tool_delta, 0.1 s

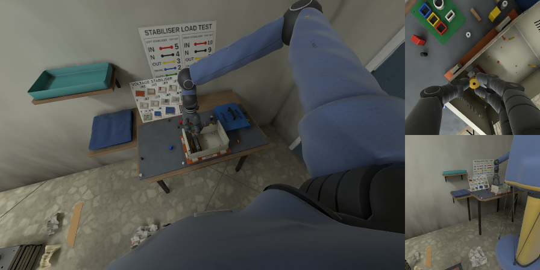R -64 680 543, 0 100 -1, 87 0 -48, 10, tips 0 -17 177, 15 16 177, -15 16 177. Base. Head -17 53. Camera 1581, 0 80 60, 100 0 0

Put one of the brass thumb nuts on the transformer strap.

R501500499500501549490t500519491i500485494m500485494
